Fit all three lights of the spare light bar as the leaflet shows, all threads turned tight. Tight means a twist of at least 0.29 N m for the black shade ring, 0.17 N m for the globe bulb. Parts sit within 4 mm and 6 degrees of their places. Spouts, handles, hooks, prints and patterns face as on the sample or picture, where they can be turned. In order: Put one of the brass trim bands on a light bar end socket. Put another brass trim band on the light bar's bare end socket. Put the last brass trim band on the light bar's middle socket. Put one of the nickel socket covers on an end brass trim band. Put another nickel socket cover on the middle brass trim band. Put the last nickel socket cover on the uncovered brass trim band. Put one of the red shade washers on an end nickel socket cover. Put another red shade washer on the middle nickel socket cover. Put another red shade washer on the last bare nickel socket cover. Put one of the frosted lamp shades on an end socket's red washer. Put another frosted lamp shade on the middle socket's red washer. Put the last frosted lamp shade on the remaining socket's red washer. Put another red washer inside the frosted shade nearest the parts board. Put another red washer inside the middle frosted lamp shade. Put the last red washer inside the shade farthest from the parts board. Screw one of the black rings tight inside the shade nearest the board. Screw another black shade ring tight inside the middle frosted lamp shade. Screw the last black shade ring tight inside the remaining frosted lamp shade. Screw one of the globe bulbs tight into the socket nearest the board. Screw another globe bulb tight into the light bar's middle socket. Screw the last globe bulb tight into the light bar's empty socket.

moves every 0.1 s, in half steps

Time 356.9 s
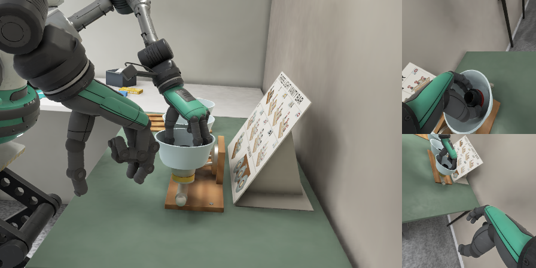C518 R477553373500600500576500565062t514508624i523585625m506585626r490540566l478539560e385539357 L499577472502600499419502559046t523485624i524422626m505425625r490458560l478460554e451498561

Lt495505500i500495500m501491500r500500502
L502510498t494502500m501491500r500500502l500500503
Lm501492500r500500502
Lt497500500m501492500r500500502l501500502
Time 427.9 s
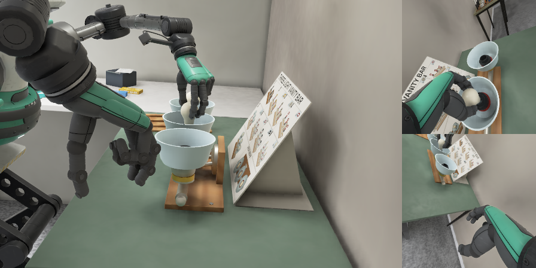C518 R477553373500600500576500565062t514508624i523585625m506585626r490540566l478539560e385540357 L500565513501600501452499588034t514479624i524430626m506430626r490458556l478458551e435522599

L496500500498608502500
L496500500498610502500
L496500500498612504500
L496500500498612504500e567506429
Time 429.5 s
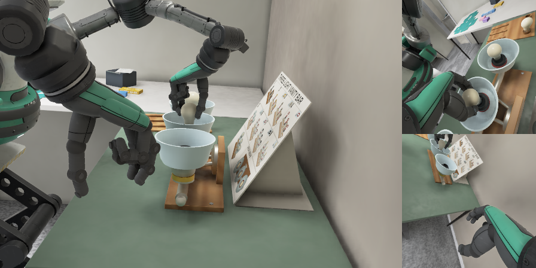C518 R477553373500600500576500565062t514508624i523585625m506585626r490540566l478539560e385539357 L500566513500600500580501440034t516480624i524431626m506432625r490457556l478458551e459507550

hold
L500500500500498500500t501485497i499508498m500506498
L500500500500496500500t501494499i499503499m500503499
L500500500500494500500t500501500i500499500m500499500
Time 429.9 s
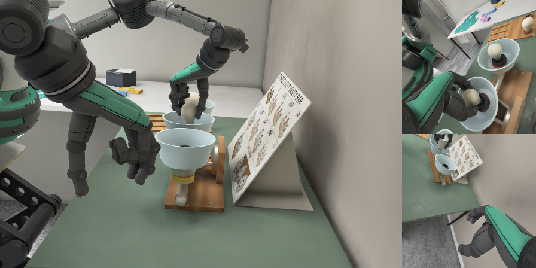C518 R477553373500600500576500565062t514508624i523585625m506585626r490540566l478539560e385539357 L500566513499600500581501441035t515480624i524430626m506431626r490457556l478458551e459507550

L500500502500492498500t500501500i500499500
L498500500500488498500t500502500i500499500m500499500e496494502
L498500500500476500500t501502500i500498500m500498500
L500502500500442500500t501504500i500495500m500495500
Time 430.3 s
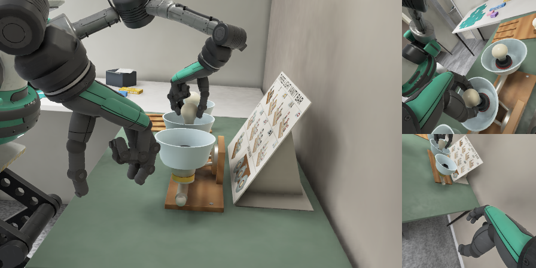C518 R477553373500600500576500565062t514508624i523585625m506585626r490540566l478539560e385539357 L500565513500600500589500453040t515483624i524428626m506428626r490457556l478458551e459507550

L500504500500410500500t500504500i500493500m500493500r500502504l500501501e504524540
L500504502500392500500t500502500i500495500r500501504l501502505e500530562
L500502502498388500500t500499500r500500505l500502504e491530580
L498502502498388500500r500501505l501501506e486536593
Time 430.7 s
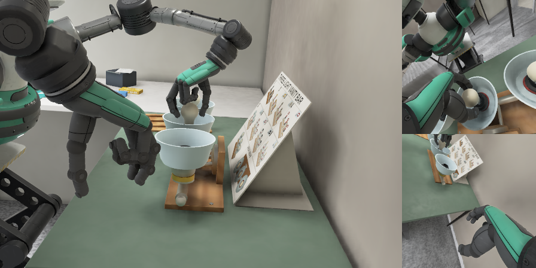C518 R477553373500600500576500565062t514508624i523585625m506585626r490540566l478539560e385539357 L500566513501600500596499527048t515485624i524422626m506422626r490458561l478460555e459512561

L498500500500388500500r500501505l500501504e470536603
L498502500500388502500r500501503l500501504e458534604
L498500500498388500500r500500502l500500502
L498500500498388500500
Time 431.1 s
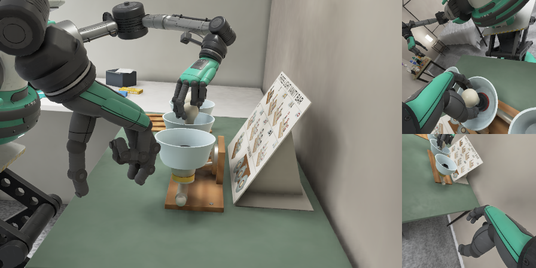C518 R477553373500600500576500565062t514508624i523585625m506585626r490540566l478539560e385539357 L500566513500600501548500588047t515485624i524422626m506422626r490460566l478461559e452519581

L500500500500388498500e429488577
L498502500500388498500
L498502500500390498500e430470549
L498500500498394498500
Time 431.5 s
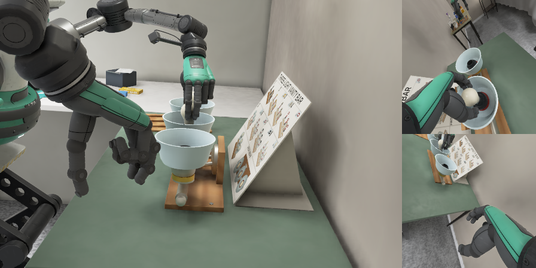C518 R477553373500600500576500565062t514508624i523585625m506585626r490540566l478539560e385540357 L500566513499600501480499598047t515485624i524422626m506422626r490459566l479461560e438515594

L498500498500400498500e446446512
L498502498500406500500
L498502498500412500500e478458491
L498502500500412500500e500484490
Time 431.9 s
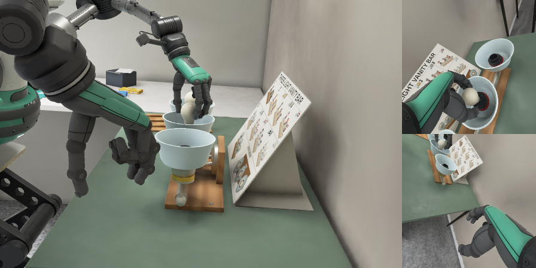C518 R477553373500600500576500565062t514508624i523585625m506585626r490540566l478539560e385539357 L500565513499600500419499558047t515485624i524422626m506422626r490459566l479461560e430505595

L500502500502408500500e521500485
L500502500502402500500e543506470
L500504498502394500500e554494452
L502502498502390500500
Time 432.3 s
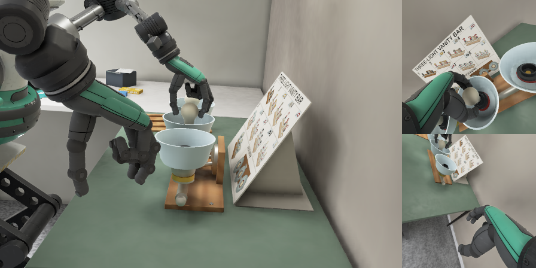C518 R477553373500600500576500565062t514508624i523585625m506585626r490540566l478539560e385539357 L500565513500600499400499490047t515485624i524422626m506422626r490459566l479461560e437506589

L500502498502388500500
L500502500502388500500e546458398
L498502500502386502500
L498502500502386502500e538476396
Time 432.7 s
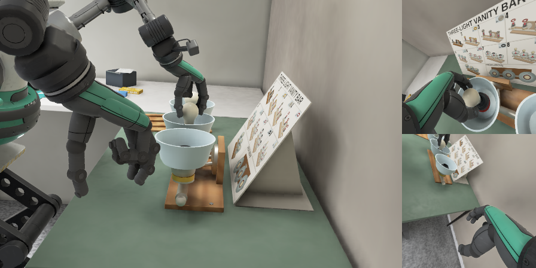C518 R477553373500600500576500565062t514508624i523585625m506585626r490540566l478539560e385540357 L500565513500600499438499422047t515485624i524422626m506422626r490459566l479461560e447498571

L498504498502388502500e532486405
L498502500502388502500
L498504500502388502500e527508425
L500502500502394502500e517504435
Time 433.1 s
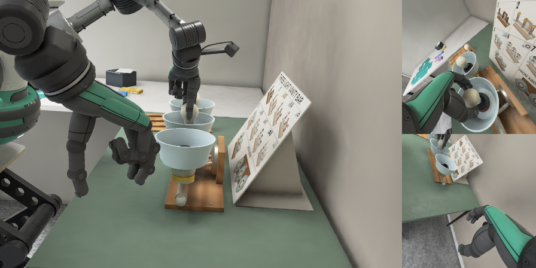C518 R477553373500600500576500565062t514508624i523585625m506585626r490540566l478539560e385539357 L500565513500600500503500400047t515485624i524422626m506422626r490459566l479461560e453498554

L500500498502430500500
L498502500500472500500
hold
L500502502
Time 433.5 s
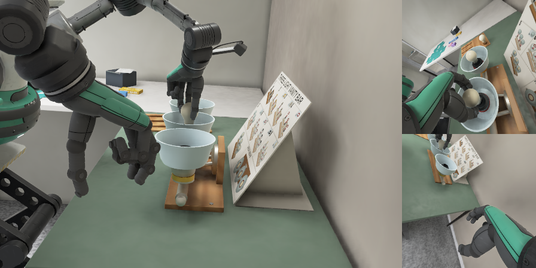C518 R477553373500600500576500565062t514508624i523585625m506585626r490540566l478539560e385539357 L500565513500600500534500406047t515485624i524422626m506422626r490459566l479461560e454499549

Lt500498500i500503499m500503499
Lt500495500i500506499m500506499
L498500500500504500500i500505500m500505500
L498500500500506500500t499496500i500504500m500504500
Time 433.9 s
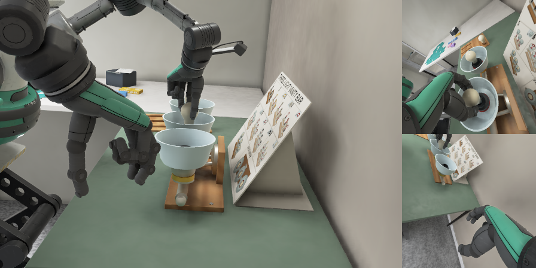C518 R477553373500600500576500565062t514508624i523585625m506585626r490540566l478539560e385539357 L500565513500600500532500405039t516481624i524428625m506427625r490459566l479461560e454499549

L498502500500506500500t499501500i500504500m500504500
L500502500500506500500i500505500m500505500
L500502500500508500500i500499500m500505500
L500502500500514500500t500495500i499500500m500501500
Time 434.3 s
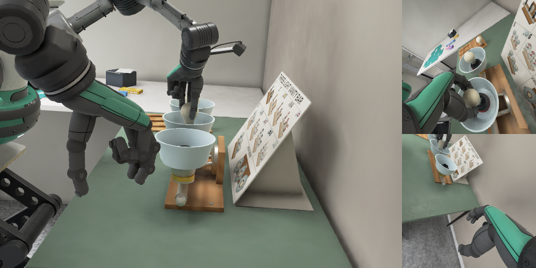C518 R477553373500600500576500565062t514508624i523585625m506585626r490540566l478539560e385539357 L500565513500600500527500404038t515483624i524429625m506431626r490459566l479461560e454498549

L500502498498524500500t501488498i499504499m500502498r500500498l500500498
L500502498498556500500t501486498i499506499m500504498r500500497l501500497e481480521
L500502500500588500500t500488498m500505498
L498500502500606500500i499508498m500507498r500500497l501499497
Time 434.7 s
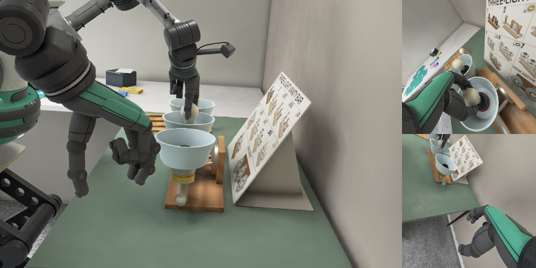C518 R477553373500600500576500565062t514508624i523585625m506585626r490540566l478539560e385539357 L500565513500600500481500402035t516479624i524429625m506430625r491460563l479461557e451495554

L498500500498610500500t500487497m500508498r500500497
L498502500498610500500t500485497i499509498l500500498e470510593
L498502498498610500500t500483496i499510498m500509497r499500497l500500498
L498500498498610500500l500500498
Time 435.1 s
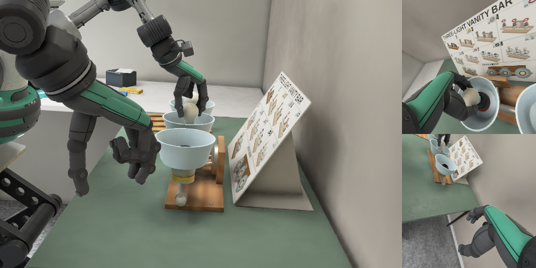C518 R477553373500600500576500565062t514508624i523585625m506585626r490540566l478539560e385539357 L500566513499600500417500444034t516479624i524429625m506430625r490460559l479460554e445497572

L498500498498612500500r500499497l500499498
L496500498498612500500t499484497l500499498e452550596
L496500498498610500500
L496500498496606500500t500485497r500499499l500499499e459554568
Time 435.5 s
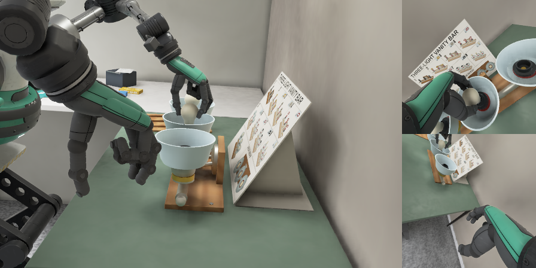C518 R477553373500600500576500565062t514508624i523585625m506585626r490540566l478539560e385539357 L500566513500600501402499520034t515478624i524428625m506430625r490459557l478459552e436507591

L496500498496604500500
L496500498496600500500
L496500498498596500500t502485497r499499499
L496500498498598502500e524562507
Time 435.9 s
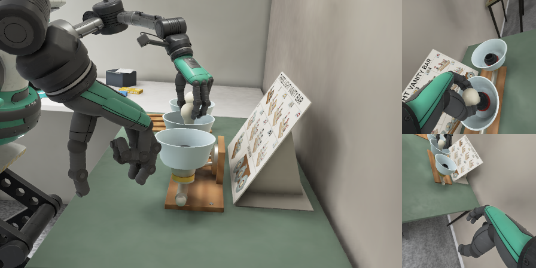C518 R477553373500600500576500565062t514508624i523585625m506585626r490540566l478539560e385540357 L500566513501600501438500579034t514478624i524429625m506430625r490458556l478458551e433518598

L496500498498604502500
L496502500496608504500
L496500500498612504500
L494500500498612502500e566514441
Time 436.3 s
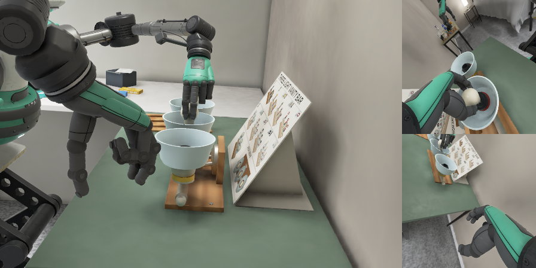C518 R477553373500600500576500565062t514508624i523585625m506585626r490540566l478539560e385539357 L500566513501600501511499599034t514479624i524429625m506430625r490457556l478458551e443527594

L494500500498612502500
L494500500498612502500e565500419
L496502500500612502500e560490410
L496500500500612502500t504484496
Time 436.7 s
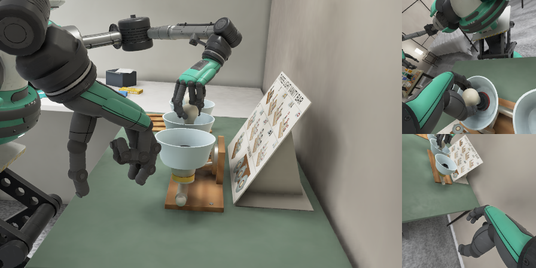C518 R477553373500600500576500565062t514508624i523585625m506585626r490540566l478539560e385539357 L500566513501600499579500562034t514479624i524430625m506430625r490457556l478458551e456528578

L496500500502612502500e540488410
L496502500502608502500e527462415
L496502500502598500500e509420420
L498500502500592500500e491404422
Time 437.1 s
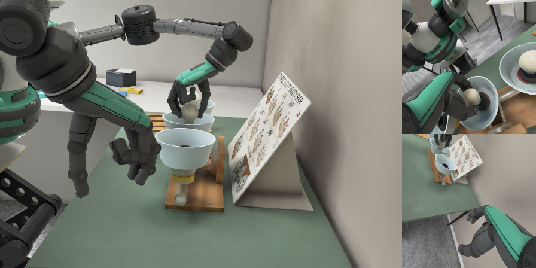C518 R477554373500600500576500565062t514508624i523585625m506585626r490540566l478539560e385539357 L500566512500600500600500493034t517480624i524430625m506432625r490457556l478458551e462520561

Re500496500 L498500504500596500500t500487498i499506499m500504499e483412429
L498500504500600500500e484436445
L498500502500570500500
L500500502500530502500
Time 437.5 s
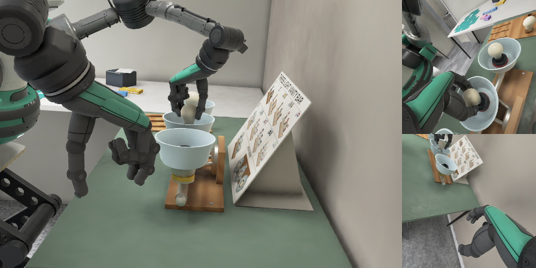C518 R477554373500600500576500565062t514508624i523585625m506585626r490540566l478539560e385539357 L500566513500600500580500441035t516480624i523430625m506432625r490457556l478458551e459507550

L500500502
Lt500484497i500507498m500506498
Lt500487497i500506498m500505498
L498500502500496500500t500495499i500502499m500502499
L500500502500494500500t500501500i499499500m500499500
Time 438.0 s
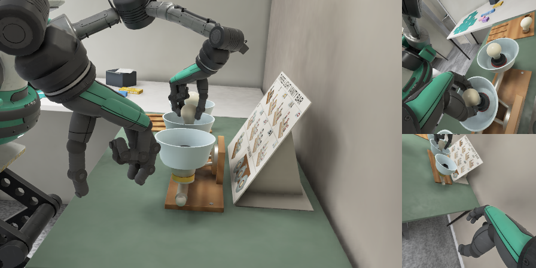C518 R477553373500600500576500565062t514508624i523585625m506585626r490540566l478539560e385539357 L500566513500600500580501440035t515481624i524430625m506431625r490457556l478458551e459507550

L500500500500494500500t500501500i499498500m500498500
L500500500500494500500t501501500i500498500m500498500
L498502500500488500500t501502500i500498500m500498500e496494500
L498502500500478500500t501504500i500494500m500494500r500500501l500500501
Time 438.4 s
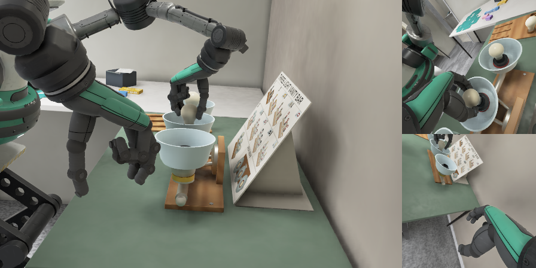C518 R477553373500600500576500565062t514508624i523585625m506585626r490540566l478539560e385539357 L500566513499600500583501444040t515483624i523428625m506429625r490457556l478458551e459507550

L500502500500446498500t500503500i500495500m500494500r500500503l501502503
L500502500500414500500t499501500r500501503l500501503
L500502502500394500500t499499500m501498500r500502506l501502505e500530560
L500502502500388500500l500500503
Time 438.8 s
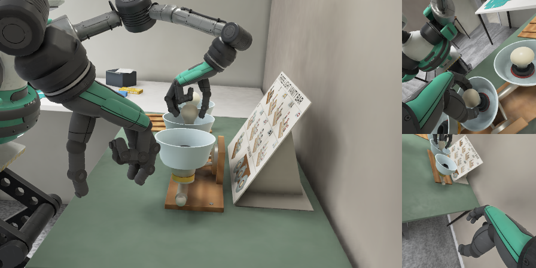C518 R477553373500600500576500565062t514508624i523585625m506585626r490540566l478539560e385539357 L500566513500600500600500495048t515485624i523422625m506423625r490459560l478460555e460511556

L498502502500388500500t500499500r500500504l500500503e484530591
L498500500500388500500r500500502l500500502e472534601
L498502500498388500500r500500502e464542607
L500502500498388500500
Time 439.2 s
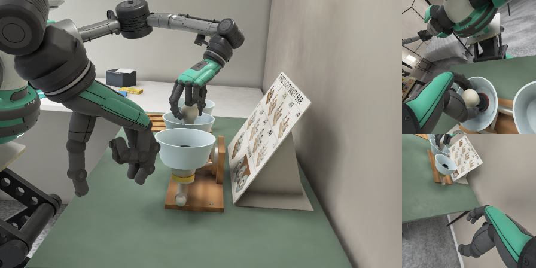C518 R477553373500600500576500565062t514508624i523585625m506585626r490540566l478539560e385539357 L500566513500600501573500568047t515485624i523422625m507422625r490459565l478460558e455518576

L500500500500388498500r500500501l501500501
L498498500500388498500
L498498500500388498500l501501501e427482567
L498500500500390498500
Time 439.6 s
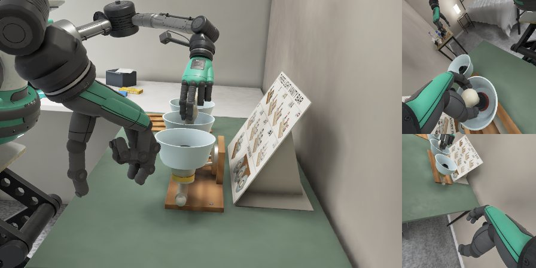C518 R477553373500600500576500565062t514508624i523585625m506585626r490540566l478539560e385539357 L500566513499600501502499600047t515484624i523422625m507422625r490459566l479461559e442518592

L498502500500394498500e437460533
L498500498498400498500
L498500498500406498500
L498502498500412500500e480462491
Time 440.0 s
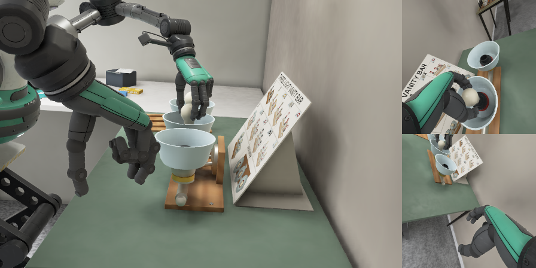C518 R477553373500600500576500565062t514508624i523585625m506585626r490540566l478539560e385539357 L500566513499600500435499576047t515484624i523422625m507422625r490459566l479461560e431509596

L500502498502412500500e500482490
L500504500502408500500e521500485
L500500500502402498500e535496473
L500502500502396500500
